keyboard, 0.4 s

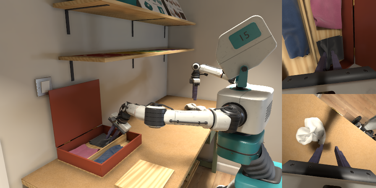R 435 445 1606, 0 100 0, -8 0 -100, 49. L -191 558 1109, -48 83 28, -72 -56 41, 20. Base. Camera 596, 0 25 97, 100 1 0

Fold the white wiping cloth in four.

L> d3 r3 s2
